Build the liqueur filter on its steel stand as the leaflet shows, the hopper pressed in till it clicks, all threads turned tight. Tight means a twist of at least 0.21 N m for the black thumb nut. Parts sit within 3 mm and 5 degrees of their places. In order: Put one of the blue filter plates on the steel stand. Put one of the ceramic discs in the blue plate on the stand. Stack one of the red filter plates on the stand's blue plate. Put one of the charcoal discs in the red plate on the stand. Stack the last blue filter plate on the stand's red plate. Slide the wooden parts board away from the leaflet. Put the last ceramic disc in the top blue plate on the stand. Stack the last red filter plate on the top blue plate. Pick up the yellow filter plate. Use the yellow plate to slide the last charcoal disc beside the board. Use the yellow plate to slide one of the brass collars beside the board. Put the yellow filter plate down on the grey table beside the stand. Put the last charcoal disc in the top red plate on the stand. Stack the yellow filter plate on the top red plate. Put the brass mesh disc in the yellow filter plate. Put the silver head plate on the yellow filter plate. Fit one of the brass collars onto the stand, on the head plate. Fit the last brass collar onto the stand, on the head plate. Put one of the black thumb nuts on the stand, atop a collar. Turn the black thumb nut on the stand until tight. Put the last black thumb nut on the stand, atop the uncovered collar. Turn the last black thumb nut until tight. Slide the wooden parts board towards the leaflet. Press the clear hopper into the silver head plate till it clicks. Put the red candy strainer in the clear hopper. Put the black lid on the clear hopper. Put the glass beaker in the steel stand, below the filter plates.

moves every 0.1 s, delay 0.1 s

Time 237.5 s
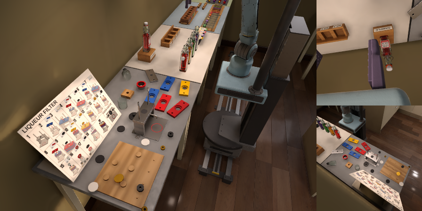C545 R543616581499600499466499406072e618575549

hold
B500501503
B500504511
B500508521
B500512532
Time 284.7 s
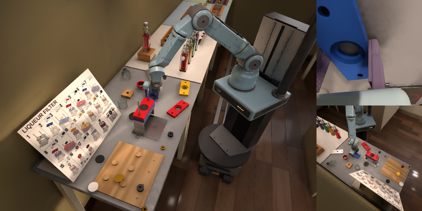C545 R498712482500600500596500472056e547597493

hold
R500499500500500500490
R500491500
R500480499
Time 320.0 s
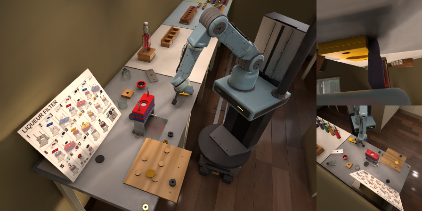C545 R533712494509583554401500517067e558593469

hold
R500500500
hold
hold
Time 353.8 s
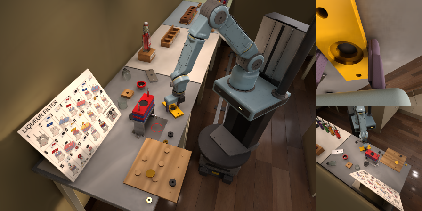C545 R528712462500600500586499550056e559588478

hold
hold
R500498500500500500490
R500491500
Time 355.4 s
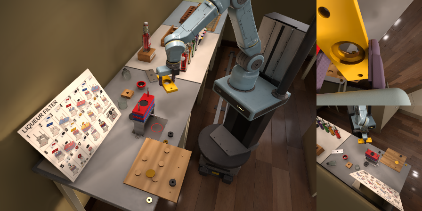C545 R516662457500600500594500533055e579571486

R459477482500522501500
R457483481500522501500
R456488481500522501500
R456497481500522500500
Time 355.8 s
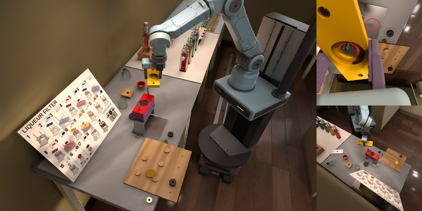C545 R499651449500600500600500500055e570578480

R458505482500522500500
R472513487500517501500
R487516494499511501500
R496509499499506501500
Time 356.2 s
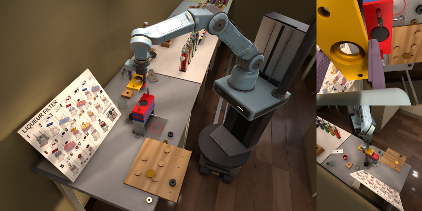C545 R483652442501600501596499472055e557593472

hold
R500500500
R501500500
hold
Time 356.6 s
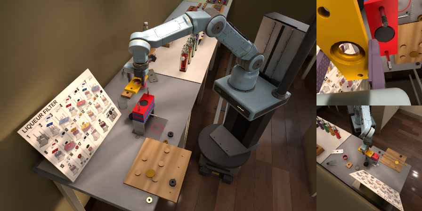C545 R481656441500600500593500464055e556594471

R501500498
R504500493
R508501485
R515502473
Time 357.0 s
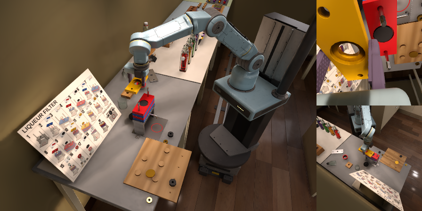C545 R482656440500600500593500464055e557594471

R519504466
R515507473e510499483
R509511484
R503511494
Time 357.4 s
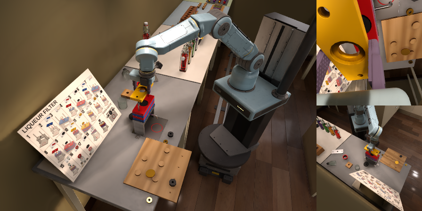C545 R489658428500600500594500465055e561593464

R501508498
R500504500
hold
hold
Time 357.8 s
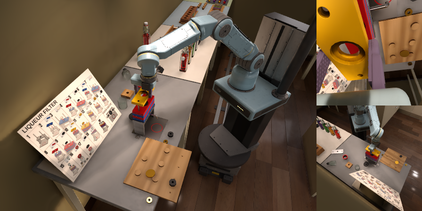C545 R490662427500600500593500464055e561594463

hold
R500507500
R500515500
R500522500
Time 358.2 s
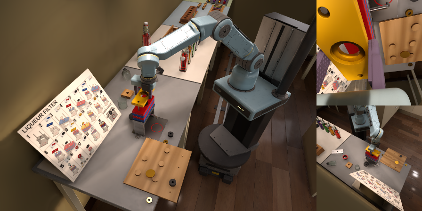C545 R490664427500600500593500464055e561594463

R500525500
R501528500
R501531500499500496510
R501531500499500494508
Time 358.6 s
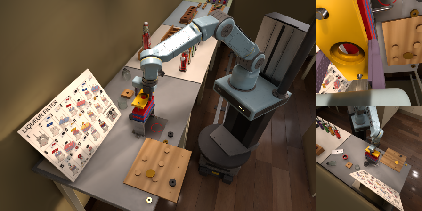C545 R490666427495600500593505464056e561594462

hold
hold
hold
R500500499
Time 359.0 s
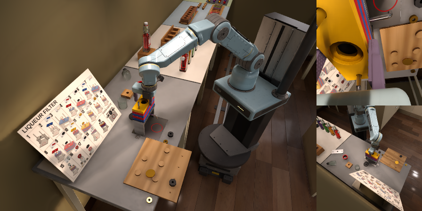C545 R490673427500600499593500464064e559597462

R502497499500499500500
R502489499500497501500
R501481498500494502500
R500471489501485505500
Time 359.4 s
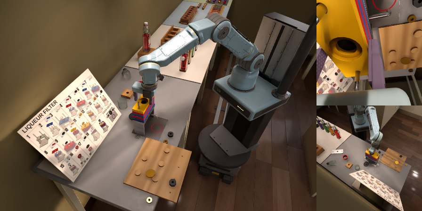C545 R490671426499600499594501467064e560596462

R500467476501475507500
R501479462502470508500
R501494455503471508500
R500507450504471508500
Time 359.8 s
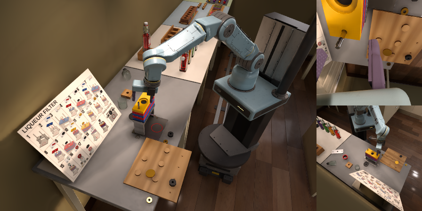C545 R491660415489599499599511503064e563593460

R501513451505470509500
R501518452506470509500
R501520454506471509487
R501524455507471508500
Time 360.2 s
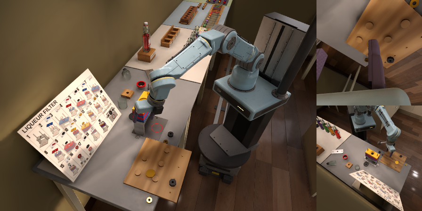C545 R491666394476597499586522547064e564602449

R501525457508472509500
R501530460509472509500
R500533464510472509500
R500539470511472509500
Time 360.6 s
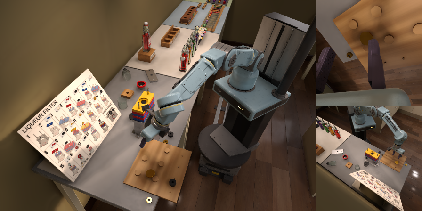C545 R492678376464593498555523581051e564615437

R500541477511474508500
R500534487509480506500
R499525495506487505500
R500512499503493503500
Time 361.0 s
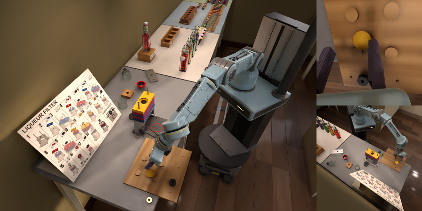C545 R492693367454589498522514597051e565628430

hold
hold
hold
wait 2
R499506498
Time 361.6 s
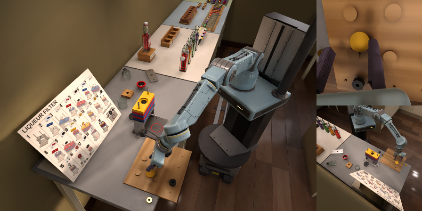C545 R492695367453588497518512598051e566629429

R499514496500500501500
R500525495500500502500
R501530495499500502500
R500526496
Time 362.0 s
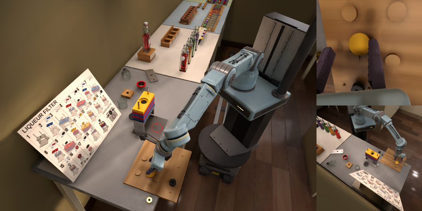C545 R492701366452588497518513598051e566633428

R500516498
R501508499500500501500
hold
hold
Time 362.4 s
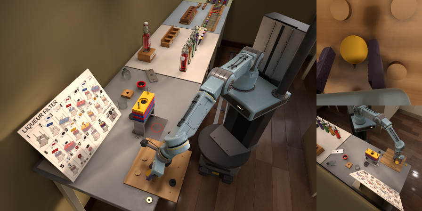C545 R492709365451587497518514597051e566638426

R500499500500500500486
hold
hold
hold
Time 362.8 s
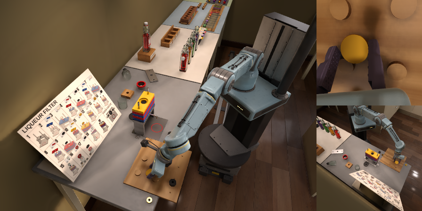C545 R492709364450587497518514597040e566638426

R500498500
R500491501500500500496
R502482503
R507470509501501500500
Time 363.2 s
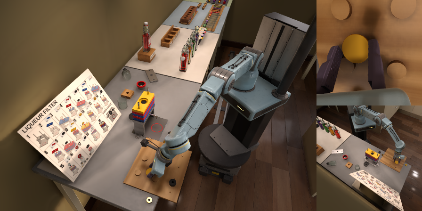C545 R492707365450587497518514597039e566637427

R512461517503501501500
R511460527503501502500
R505464535503502502500
R500467541503502501500
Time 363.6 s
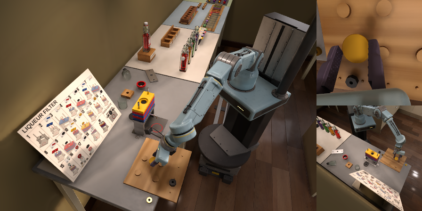C545 R496693371449586500518511598039e570619430

R498469541503501501500
R496471542503501502500
R495472544503502502500
R495474544502502501500
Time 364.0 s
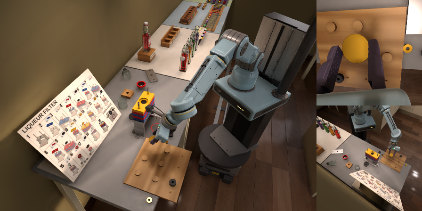C545 R496680387447585504520508598039e573601440

R494475543502501501500
R493475544503501502500
R492476544503501502500
R491476544503501501500
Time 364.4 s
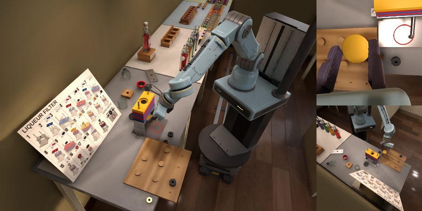C545 R492668409444583508522505598039e576588451

R489477544503502501500
R486480544503502502500
R483486539503501502500
R484497527
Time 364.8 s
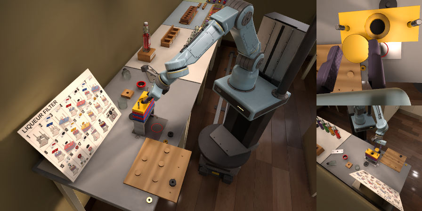C545 R488659425443581512523502597039e577581462

R489508511
R494508501
R498503500
hold
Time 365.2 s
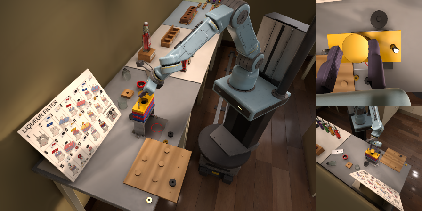C545 R482659435442580514524500597039e574581464

hold
R501505500
R502511500
R503518499
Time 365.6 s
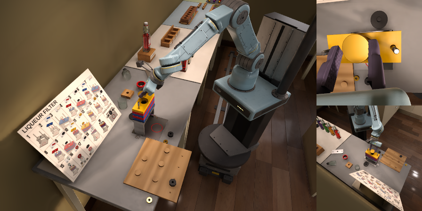C545 R482660435442580514524500597039e574581464

R504521499
R503518500
R501511500499500500510
R500505500499500500509
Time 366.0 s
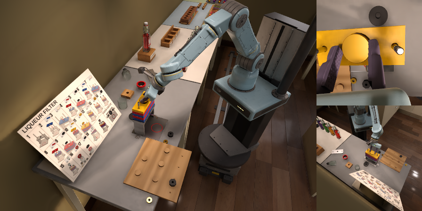C545 R484667435442580514524500597039e574584461

hold
hold
hold
R500499502
hold
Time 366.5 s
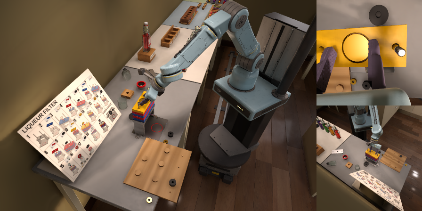C545 R484669435442580514524501597048e573584461

R500499502
hold
hold
hold
R500490500
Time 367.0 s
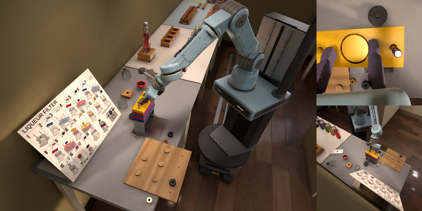C545 R484668435442580514524501597048e573584462

R500480502
R497470514
R494469527500501500500
R492480540497505498500
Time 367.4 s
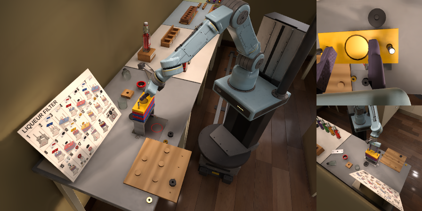C545 R483661438442580514524501597048e575580466

R491497547493508495500
R489510550491510494500
R490516550491511494500
R493519548492511493500
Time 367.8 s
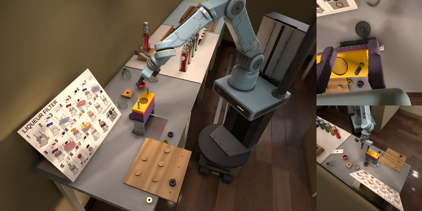C545 R479657454446583513532506595048e572577478

R494521548492512493500
R497521548492512494500
R500522548493511494500
R503521548493512493500e489506526
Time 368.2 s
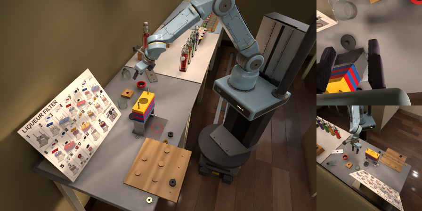C545 R476665475457590510549513586048e565579491

R506522549493513493500
R508522547494512493500
R510522547494512493500
R511522548494512493500
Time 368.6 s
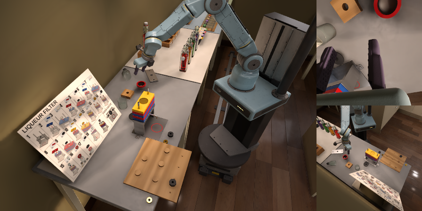C545 R478676499470595507567516573048e561582502

R512521548495512493519
R513520547496513493500
R515521547496513493500
R516521545496512493500
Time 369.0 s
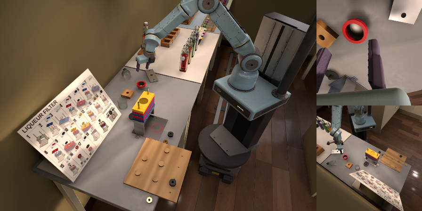C545 R483685520481598505581513558063e557586515

R517521546496513492500
R517520546497513492500
R517520544498512492500
R514515534498510494500
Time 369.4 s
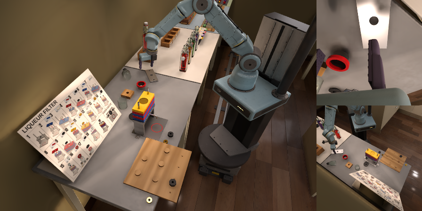C545 R489693537492600502590507543067e555591527

R510510523499507496500
R505505512
R501502503
R500500500500500500500
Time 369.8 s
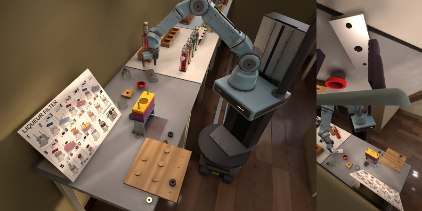C545 R494699551500600500595500530067e553595533

hold
R500501498
R502504490
R504510482
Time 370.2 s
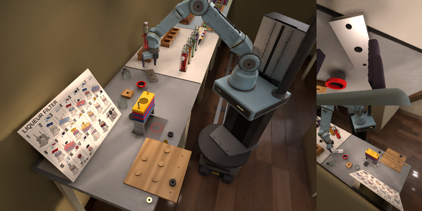C545 R494699551500600500595500530067e553595533

R505519476
R506527474
R504526483
R502519494e491510495
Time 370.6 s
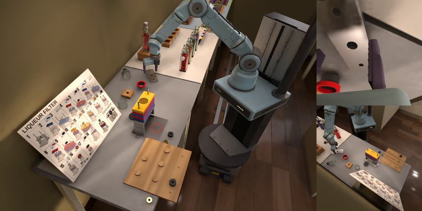C545 R496707541500600500595500530067e551597529

R500510500
hold
hold
R500500500500501500482
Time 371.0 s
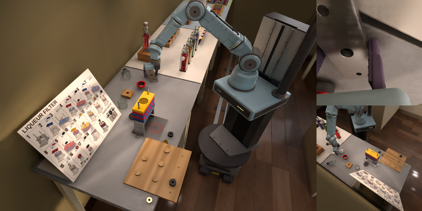C545 R496712540500600500595500530067e548600528

R500500500
hold
hold
hold
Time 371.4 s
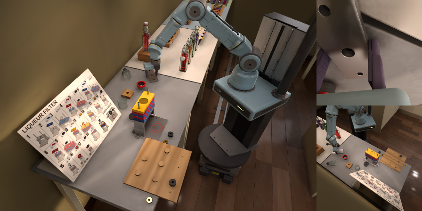C545 R496712540500600500596500529056e548600528

hold
R500498500500500500490
R499491498
R497481493500502500500
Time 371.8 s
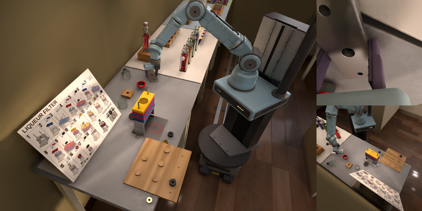C545 R496712540500600500596500529055e548600528

R492473480500504500500
R487469467500506500500
R484470459500507500500
R483472457500508501500
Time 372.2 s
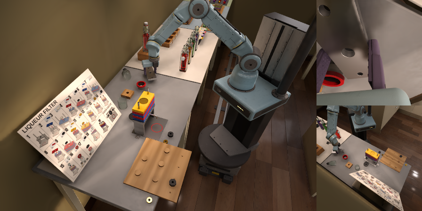C545 R493702532500600500597500524055e551594521

R482475457500508501500
R482475456500507500500
R484476456500507500500
R486476456500508500500
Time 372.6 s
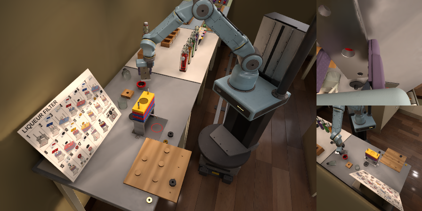C545 R487692515500600500599500514055e552591509

R487475454500508500500
R489475453500507500500
R492475454500507501500
R495475455500507501500
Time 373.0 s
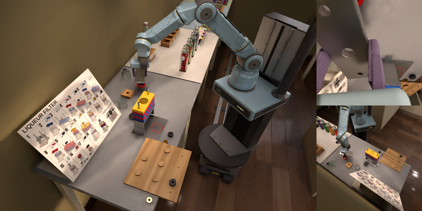C545 R481681495500600500600500502055e552591497

R498475453500508500500
R500476453500507500500
R502475453500507500500
R505475452500508500500
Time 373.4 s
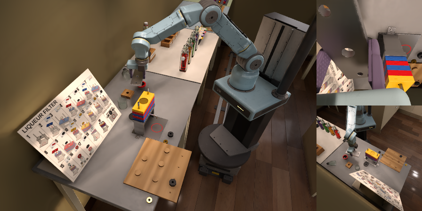C545 R480669473500600500600500490055e555590486

R508477454500508500500
R509477454500507501500
R510477453500507501500
R511480452500507500500
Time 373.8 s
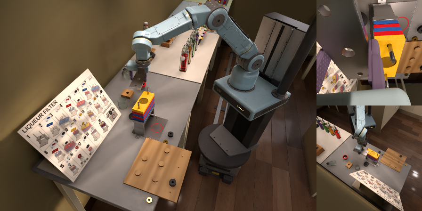C545 R483659452500600500598500478055e559589476

R511487451500507500500
R510495453500507500500
R507505467500506500500
R504513484500504500500
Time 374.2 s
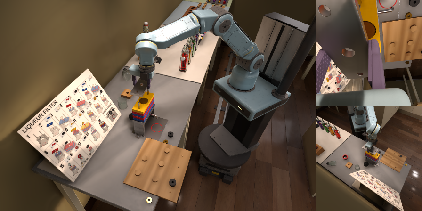C545 R489653431500600500595500468055e562592466

R501511495
hold
hold
hold
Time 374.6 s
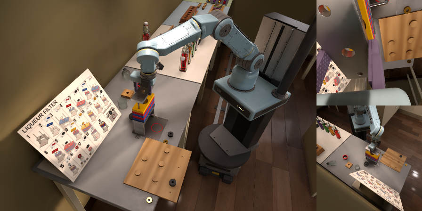C545 R490657427500600500594500465055e561593463

R500505500
R500510500499500501500
R500511501e502500497
R500507501
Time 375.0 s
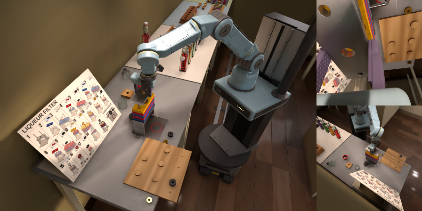C545 R490660427500600499593500465055e561594463

R501504500
hold
R500499500
hold
R500500500
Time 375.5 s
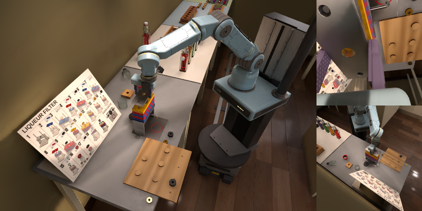C545 R490662427500600499594500465055e562594462

R500504500
R500509500
R500515500
R500516500
